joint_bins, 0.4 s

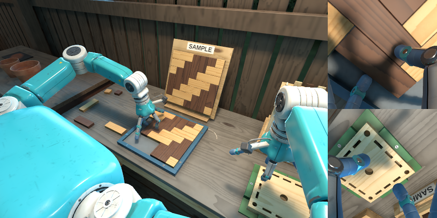R joints 104 103 -82 105 111 -98 21, 392 -468 150, 0 0 -100, 100 8 0, 43, tips 0 -28 123, 93 0 112, 0 28 123, -94 0 110. L joints 107 35 -85 100 -80 67 -1, 437 -13 34, 8 -20 -98, 5 -98 20, 43, tips 0 28 123, 93 0 112, 0 -29 123, -96 0 109. Torso joints 292. Base. Camera -3 -446 588, 62 50 -60, 61 -79 -4

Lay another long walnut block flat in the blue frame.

128 128 128 128 128 128 128 86 128 128 128 128 128 128 128 128 128 128 128 128 134 124 129 119 138 142 122 87 128 128 128 127 128 129 128 128 128 128 128 128 128 128 128 128
